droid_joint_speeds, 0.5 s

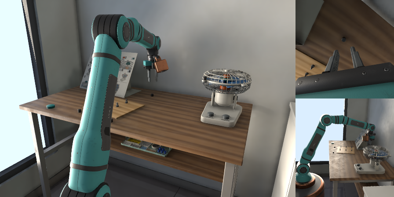R joints 9 21 82 0 77 146, 853 -128 111, -1 -1 -100, 43 -90 0, 32. Base. Camera -497 -293 441, 94 14 -32, 14 -99 0

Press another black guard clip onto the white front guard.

[0.00, 0.02, 0.07, 0.00, -0.10, 0.16, 0.71, 0.000, 0.000, 0.000]
